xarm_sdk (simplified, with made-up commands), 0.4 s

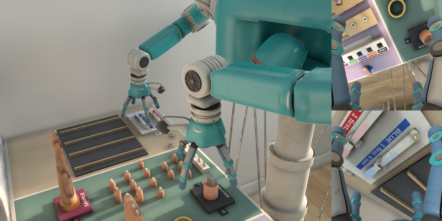R 79 -566 62, -3 -8 -100, 94 -34 0, 126, tips 0 -73 123, 73 0 123, 0 71 124, -73 0 123. L 350 -46 211, 0 0 -100, 0 -100 0, 126, tips 0 73 123, 73 0 123, 0 -73 123, -73 0 123. Base. Camera 817 310 666, -62 -62 -47, -69 72 -4
right.set_servo_cartesian([79.5, -565.8, 61.6, -179.8, 5.0, 70.1])
right.set_gripper_position(850)
right.move_thumb(0.0, -72.5, 123.3)
right.move_index(73.2, 0.0, 123.1)
right.move_middle(0.0, 71.2, 123.6)
right.move_ring(-73.0, 0.0, 123.0)
left.set_servo_cartesian([349.7, -45.7, 211.0, -180.0, 0.1, 0.0])
left.set_gripper_position(850)
left.move_thumb(0.0, 72.7, 123.1)
left.move_index(72.8, 0.0, 123.1)
left.move_middle(0.0, -72.8, 123.1)
left.move_ring(-72.8, 0.0, 123.1)
base.move(0.0, 0.0, 0.0)

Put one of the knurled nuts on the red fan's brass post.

right.set_servo_cartesian([80.2, -561.1, 61.4, -179.8, 5.0, 71.9])
right.set_gripper_position(720)
right.move_thumb(0.0, -60.0, 123.1)
right.move_index(60.1, 0.0, 123.6)
right.move_middle(0.0, 59.6, 123.6)
right.move_ring(-60.9, 0.0, 123.0)
left.set_servo_cartesian([349.7, -45.7, 210.9, -180.0, 0.0, 0.0])
